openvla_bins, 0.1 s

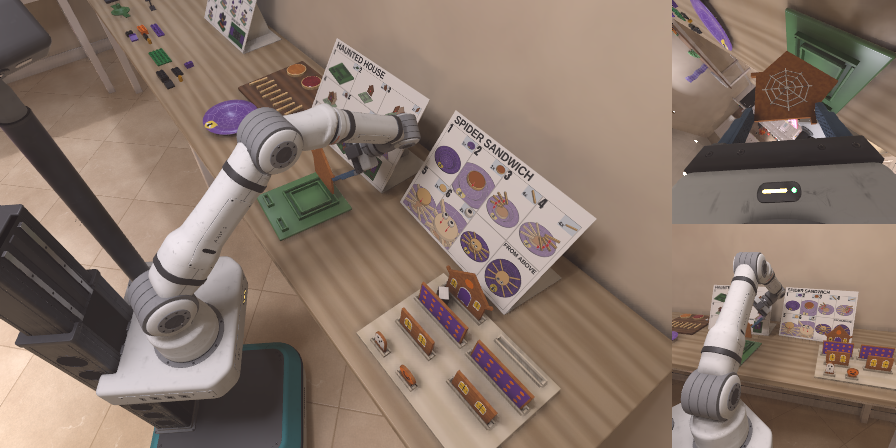R -15 -171 1116, -79 23 57, 37 92 14, 88. Base. Camera 912, -5 -62 -78

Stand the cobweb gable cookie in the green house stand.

128 129 129 128 127 128 183 128 128 128
